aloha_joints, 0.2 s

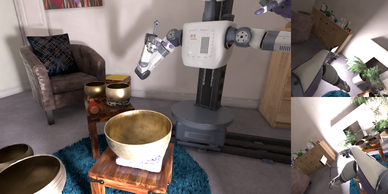R joints 27 34 -17 141 -128 59 -95, 438 -33 743, 4 96 -27, 99 -1 11, 96, tips 15 -12 123, 21 106 124, 4 106 125, -13 107 122, -28 104 102. L joints 5 82 37 141 50 -94 135, 453 406 856, 89 -22 -39, -23 -97 3, 96, tips 15 12 123, 21 -106 124, 4 -106 125, -13 -107 122, -28 -104 102. Torso joints 279. Base. Camera 1132 498 781, -68 -65 -33, -69 72 -1
[0.083, 1.438, 0.641, 2.454, 0.872, -1.639, 2.364, 1.00, 0.015, 0.012, 0.123, 0.021, -0.106, 0.124, 0.004, -0.106, 0.125, -0.013, -0.107, 0.122, -0.028, -0.104, 0.102, 0.470, 0.586, -0.303, 2.463, -2.228, 1.028, -1.650, 1.00, 0.015, -0.012, 0.123, 0.021, 0.106, 0.124, 0.004, 0.106, 0.125, -0.013, 0.107, 0.122, -0.028, 0.104, 0.102, 0.279, 0.000, 0.000, 0.000]

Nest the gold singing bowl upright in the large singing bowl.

[0.083, 1.439, 0.641, 2.455, 0.872, -1.639, 2.365, 1.00, 0.015, 0.012, 0.123, 0.021, -0.106, 0.124, 0.004, -0.106, 0.125, -0.013, -0.107, 0.122, -0.028, -0.104, 0.102, 0.427, 0.642, -0.247, 2.453, -2.155, 1.021, -1.644, 0.86, 0.015, 0.000, 0.124, 0.021, 0.094, 0.125, 0.004, 0.094, 0.125, -0.013, 0.095, 0.122, -0.028, 0.095, 0.107, 0.279, 0.000, 0.000, 0.000]
